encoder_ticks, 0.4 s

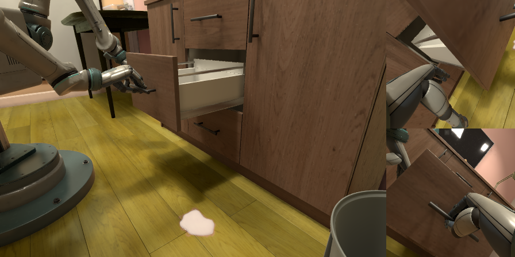R joints 114 28 46 126 -38 62 -65, 496 92 381, 53 47 -71, 53 47 70, 0, tips 17 44 120, 22 54 121, 6 48 122, -13 51 120, -27 58 107. L joints 166 8 -20 142 -19 17 1, 416 311 334, -1 0 -100, -98 -21 1, 93, tips 15 10 122, 21 -103 119, 4 -105 123, -13 -106 119, -28 -102 98. Torso joints 208. Camera 751 -608 533, -10 92 -38, 99 10 -3
3341,2369,2577,3485,1614,2749,1305,0,17,44,120,22,54,121,6,48,122,-13,51,120,-27,58,107,3935,2136,1816,3668,1829,2243,2064,93,15,10,122,21,-103,119,4,-105,123,-13,-106,119,-28,-102,98,208

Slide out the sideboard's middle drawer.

3347,2377,2574,3499,1612,2756,1301,0,22,79,96,19,33,111,5,39,116,-11,44,117,-28,57,107,3936,2135,1816,3669,1829,2243,2064,93,15,10,122,21,-103,119,4,-105,123,-13,-106,119,-28,-102,98,208
